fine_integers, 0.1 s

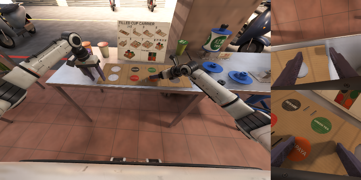R 669 -149 820, 62 38 -69, 52 -86 0, 108. L 589 265 842, 8 -13 -99, 7 99 -12, 70. Base. Camera 145 2 1264, 64 2 -77, 3 -100 0
66885,-14853,81967,-26046,-7198,-11207,10841,58887,26492,84171,1045,30523,-1936,6975,0,0,0

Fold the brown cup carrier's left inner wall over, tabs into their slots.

66599,-14900,80641,-26099,-6996,-10645,10841,58966,26401,82525,1444,31242,-1142,6975,-1,1,3
